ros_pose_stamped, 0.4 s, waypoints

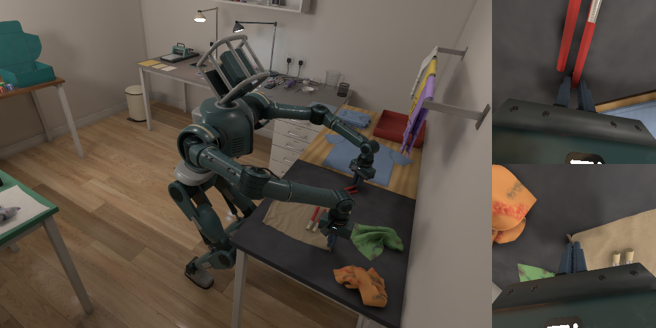R 599 -157 782, 4 3 -100, -100 0 -4, 2. L 598 270 773, 0 0 -100, -85 53 0, 15. Base. Camera 635 -940 1592, -38 73 -57, 86 50 6
right_pose: {position: {x: 0.5986, y: -0.1573, z: 0.7821}, orientation: {x: -0.706, y: 0.708, z: -0.005, w: 0.026}}
right_gripper: {position: 0.0019}
left_pose: {position: {x: 0.5985, y: 0.2696, z: 0.7733}, orientation: {x: 0.486, y: -0.874, z: 0.002, w: 0.002}}
left_gripper: {position: 0.0149}
base: {forward: 0.0000, left: 0.0000, turn_left: 0.000}

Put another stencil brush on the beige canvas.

right_gripper: {position: 0.0000}
left_pose: {position: {x: 0.5976, y: 0.2678, z: 0.7893}, orientation: {x: 0.486, y: -0.874, z: 0.002, w: 0.002}}
left_gripper: {position: 0.0000}
base: {forward: 0.0001, left: 0.0001, turn_left: 0.000}
